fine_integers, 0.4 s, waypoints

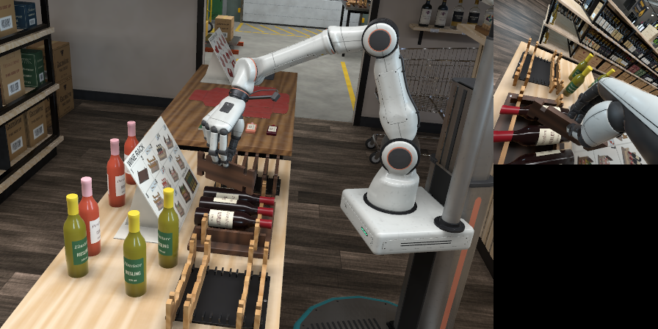R 586 -116 235, 1 1 -100, 71 71 1, 5, tips 22 54 176, 33 80 178, 10 81 177, -14 61 79, -31 60 72. Base. Camera 849 1362 897, -20 -89 -41, -98 19 6
58604,-11623,23490,11995,28984,179,535,2179,5388,17557,3333,8041,17755,1031,8064,17734,-1432,6125,7948,-3132,5956,7236,0,0,0

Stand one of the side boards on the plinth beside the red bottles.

58323,2447,22070,4979,31068,326,0,2647,9069,15867,2973,6062,16950,787,6215,16793,-1451,6166,7912,-3076,5952,7240,13,-7,0
